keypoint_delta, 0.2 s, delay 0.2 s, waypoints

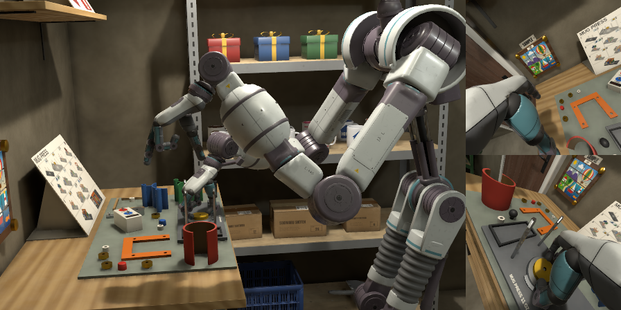R -129 591 1749, 0 100 0, -82 0 -57, 29, tips 24 24 136, 25 91 136, 9 56 79. L -164 315 1425, 0 100 -1, 96 0 27, 86, tips 21 14 152, 22 -129 153, 9 -55 93. Base. Camera 623, -1 22 98, 100 3 0

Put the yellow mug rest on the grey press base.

R500500500496500497504500503t500500501i500500501m500500499 L490500540486500496514500504t500491502i500516502m500500500 B500500500
